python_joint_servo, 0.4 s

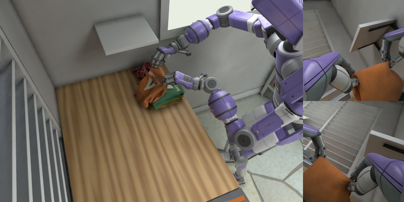R joints 85 62 -81 90 43 22 36, 621 -192 979, 58 57 -59, 50 33 80, 2, tips 16 35 125, 21 53 126, 4 52 127, -13 47 122. L joints 53 10 -54 107 -43 -55 67, 577 -68 980, 78 -19 -59, -60 3 -80, 0, tips 20 -45 121, 20 -62 127, 6 -58 126, -12 -51 121. Torso joints 426. Base. Camera 663 724 1823, -1 -62 -78, -100 2 0
right.servo_j([1.491, 1.082, -1.406, 1.570, 0.749, 0.378, 0.628])
right.gripper.move(0.002)
right.move_thumb(0.016, 0.035, 0.125)
right.move_index(0.021, 0.053, 0.126)
right.move_middle(0.004, 0.052, 0.127)
right.move_ring(-0.013, 0.047, 0.122)
left.servo_j([0.933, 0.172, -0.936, 1.871, -0.753, -0.966, 1.161])
left.gripper.move(0.000)
left.move_thumb(0.020, -0.045, 0.121)
left.move_index(0.020, -0.062, 0.127)
left.move_middle(0.006, -0.058, 0.126)
left.move_ring(-0.012, -0.051, 0.121)
torso.move(0.426)
base.move(0.000, 0.000, 0.000)

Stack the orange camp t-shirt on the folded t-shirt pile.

right.servo_j([1.482, 1.113, -1.403, 1.606, 0.749, 0.368, 0.625])
right.gripper.move(0.000)
right.move_thumb(0.022, 0.081, 0.098)
right.move_index(0.018, 0.024, 0.111)
right.move_middle(0.006, 0.033, 0.117)
right.move_ring(-0.012, 0.048, 0.122)
left.servo_j([0.917, 0.167, -0.944, 1.896, -0.755, -0.987, 1.146])
left.move_thumb(0.021, -0.078, 0.100)
left.move_index(0.020, -0.031, 0.112)
left.move_middle(0.005, -0.042, 0.118)
left.move_ring(-0.012, -0.052, 0.121)
